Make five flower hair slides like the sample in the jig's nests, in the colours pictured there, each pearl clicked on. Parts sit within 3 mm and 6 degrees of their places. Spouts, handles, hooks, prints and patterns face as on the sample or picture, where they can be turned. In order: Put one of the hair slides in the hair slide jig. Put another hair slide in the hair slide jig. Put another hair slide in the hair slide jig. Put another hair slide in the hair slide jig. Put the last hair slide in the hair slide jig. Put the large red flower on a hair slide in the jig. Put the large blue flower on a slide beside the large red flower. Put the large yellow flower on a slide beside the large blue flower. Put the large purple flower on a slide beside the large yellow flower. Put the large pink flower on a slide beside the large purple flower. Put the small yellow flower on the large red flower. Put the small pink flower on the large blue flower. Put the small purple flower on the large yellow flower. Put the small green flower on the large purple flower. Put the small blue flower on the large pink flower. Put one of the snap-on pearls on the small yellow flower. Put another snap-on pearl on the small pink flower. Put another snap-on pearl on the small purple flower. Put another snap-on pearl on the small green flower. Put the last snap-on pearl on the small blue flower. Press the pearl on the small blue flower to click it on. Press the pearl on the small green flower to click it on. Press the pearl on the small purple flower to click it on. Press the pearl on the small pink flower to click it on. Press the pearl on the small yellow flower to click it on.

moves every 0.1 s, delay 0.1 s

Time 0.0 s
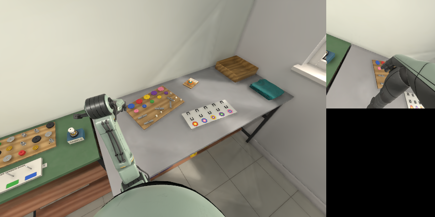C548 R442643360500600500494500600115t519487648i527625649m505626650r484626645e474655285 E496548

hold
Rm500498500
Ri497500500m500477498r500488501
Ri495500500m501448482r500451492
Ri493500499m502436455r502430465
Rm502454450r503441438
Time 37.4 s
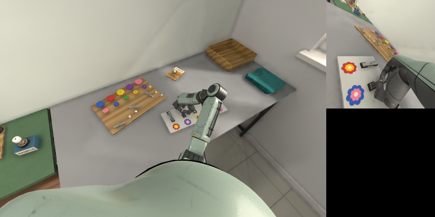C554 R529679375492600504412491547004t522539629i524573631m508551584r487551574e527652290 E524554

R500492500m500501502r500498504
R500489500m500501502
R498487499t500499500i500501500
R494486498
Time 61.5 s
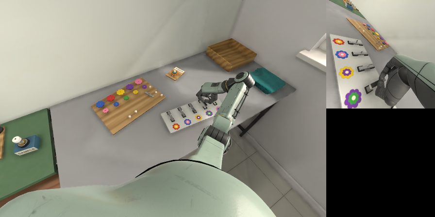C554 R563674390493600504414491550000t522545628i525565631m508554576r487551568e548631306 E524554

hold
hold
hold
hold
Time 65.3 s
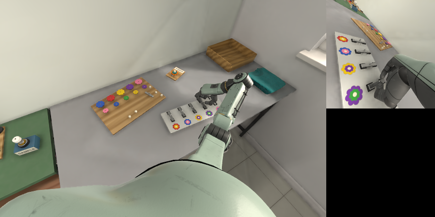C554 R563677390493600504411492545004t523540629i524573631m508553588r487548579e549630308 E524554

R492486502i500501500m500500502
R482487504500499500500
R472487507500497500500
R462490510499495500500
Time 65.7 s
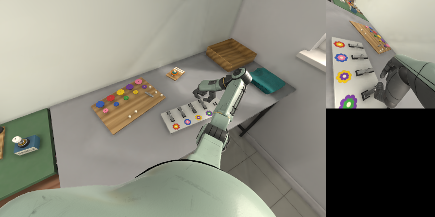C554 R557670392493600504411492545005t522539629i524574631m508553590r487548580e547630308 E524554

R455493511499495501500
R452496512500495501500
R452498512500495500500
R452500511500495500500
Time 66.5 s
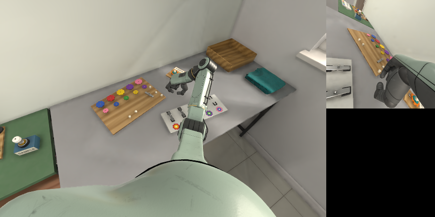C554 R517668402492600502405492530005t522539629i524574631m508553590r487548580e528631316 E524554

R453505511500495501500
R453505511500495501500
R454506512501495500500
R460506510501496500500
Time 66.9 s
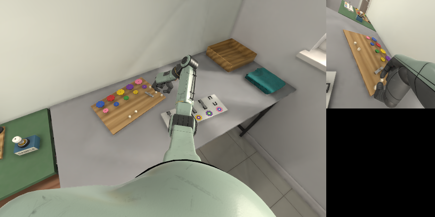C554 R496671407492600501403492522005t522539629i524574631m508553590r487548580e519629320 E524554

R467506508500496500500
R475504506
R482504504501498501500
R488504503
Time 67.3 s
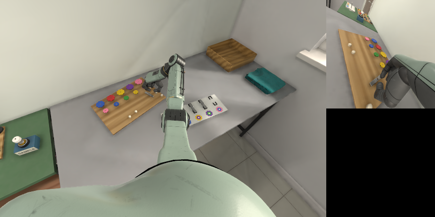C554 R482673410493600501402493517005t522539629i524574631m508553590r487548580e512625324 E524554

R493502502
R497501501
hold
R500501500500499500500
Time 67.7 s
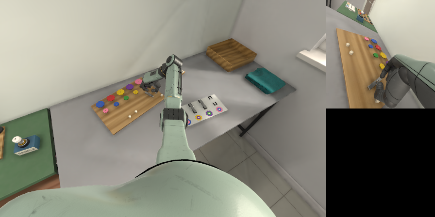C554 R479674411492600501402492516005t522539629i524574631m508553590r487548580e510624325 E524554

hold
hold
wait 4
R498503500
R495506499
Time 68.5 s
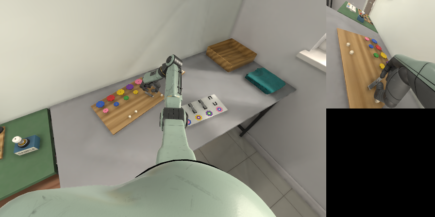C554 R479674411492600501402492515005t522539629i524574631m508553590r487548580e510624325 E524554

R495507499
R497508499500501500500
R499508500
R500507500
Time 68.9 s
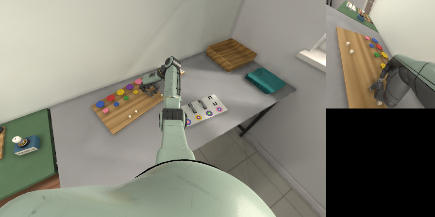C554 R478677411492600501402492516005t522539629i524574631m508553590r487548580e509625325 E524554

R500504500
R500503500
hold
hold
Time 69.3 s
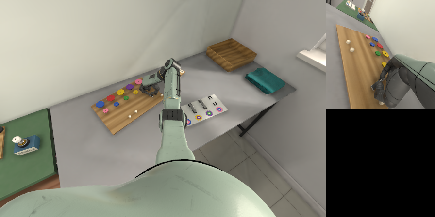C554 R477680411492600501402492516005t522539629i524574631m508553590r487548580e509625324 E524554

hold
Rt500504500i500496500
Rt500505500i501495500
Rt500505500i501495500
Rt500503500i501495500
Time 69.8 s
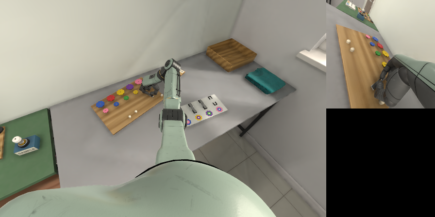C554 R478680411492600501402492516001t522542629i524571631m508553590r487548580e509625324 E524554

Rt500503500i500495500
Rt500503500i500495500
Rt500500499i500499499
Rt501503497i501497497m500500498r500500498
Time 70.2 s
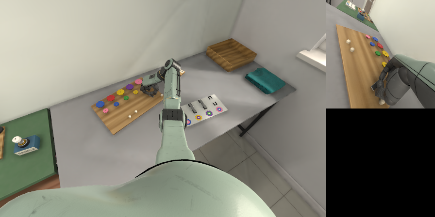C554 R477680411492600501402492516000t522545629i525566631m508553590r487548580e509625324 E524554

Rt501505496i501495496m500499496r500500496
Rt501507497i501494497
R500498500m500500496r500500496
R500493500m500500496r500500497
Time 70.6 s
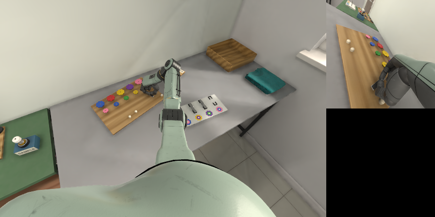C554 R478680411492600501402492516000t523545628i525565630m508552586r487549577e509625324 E524554

R502489500i501494497m500500496r500500497
R505486499m500500496r500501497
R514485498500501500500
R525486496500503500500m500500496r500501497
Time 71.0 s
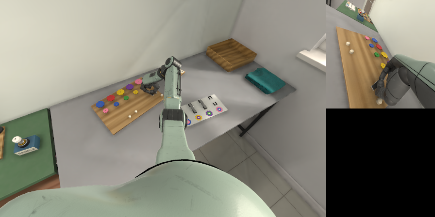C554 R479676411492600501402492516000t523546628i525565630m508552582r487549573e509625324 E524554

R537488495500505500500
R545490494499507500500m500500497r500501497
R551492494499508500500
R552495493500508500500m500501498r500501498
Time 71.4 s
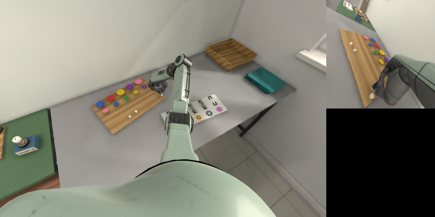C554 R493670409492600502403492523000t523546628i525565630m508553578r487550569e516628321 E524554

R552497493500508500500
R552498493499508500500
R552499494499507500500
R552500494500507500500
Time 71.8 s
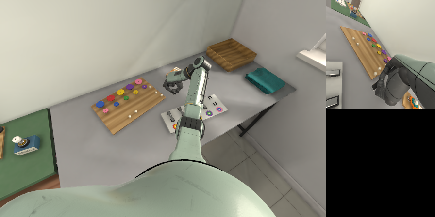C554 R516668406492600503407491535000t523546628i525565630m508553576r487551568e527630317 E524554

R552501493500508499500
R551502493500508499500
R551502493500508499500
R552503494500508500500
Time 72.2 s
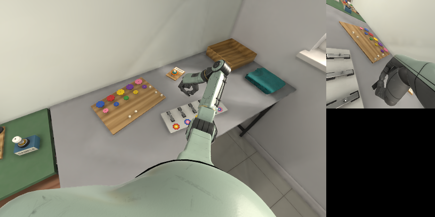C554 R539669403492600504412491546000t523546628i525565630m508553576r487551567e538629314 E524554

R552504494500508500500
R552504493500508499500
R547505493500507499500
R540505495500506499500
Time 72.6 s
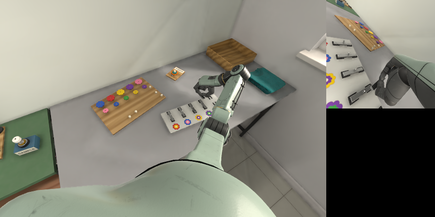C554 R562671400493600505418491556000t523546628i525565630m508553576r487551567e549625312 E524554

R532505496500505499500
R524504497500504499500
R517504498500503499500
R510503499
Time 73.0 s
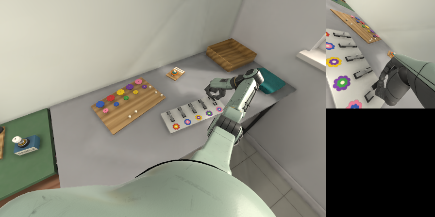C554 R577673398493600505422491563000t523546628i525565630m508553576r487551567e556620311 E524554

R505502500500501500500
R502501500
hold
hold
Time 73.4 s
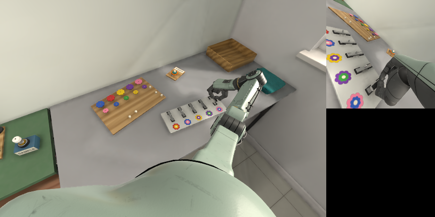C554 R580674397493600505424491564000t523546628i525565630m508553576r487551567e558618311 E524554

hold
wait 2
R500505500502501501500
R500509499505501502500
R500509499505501502500
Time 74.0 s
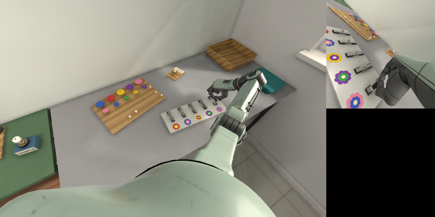C554 R580675398493600506424490564000t523546628i525565630m508553576r487551567e558619311 E524554

R500505500503501501500
R499504500
R499504500501500500500
R500503499
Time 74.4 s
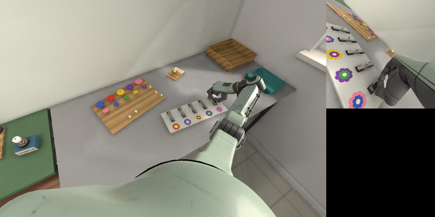C554 R580678397491599511425486565000t523546628i525565630m508553576r487551567e558622308 E524554

R501502498
R501501499498500499500
R500502500495500498500
R499503501495500498500
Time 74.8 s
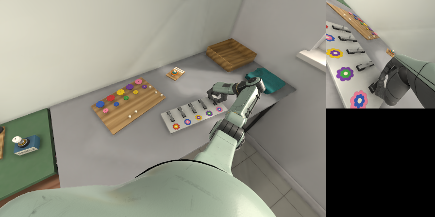C554 R580679397491599512425486565000t523546628i525565630m508553576r487551567e557622308 E524554

R499503501497500499500
R500501501
hold
hold
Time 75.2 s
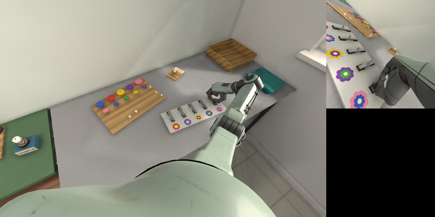C554 R580680397493600506425491565000t523546628i525565630m508553576r487551567e558619310 E524554

hold
Rt500503499i501496499
Rt501500500i500499500
Rt500499500i500501500
hold
Rt500499499i500501499
Rt500499500i500501500
Rt500495500i499505500
Rt500496500i499505500
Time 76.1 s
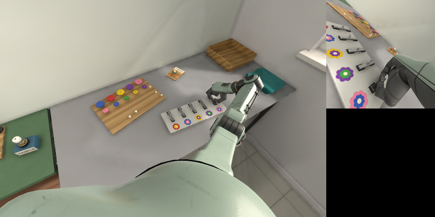C554 R580680397493600506425491565000t522544628i525567630m508553576r487551567e558619310 E524554

Rm500499503r500499502
Rt500500501m500499507r500499506
R500499500m500498509r500499507
R500496500m500499508r500499507
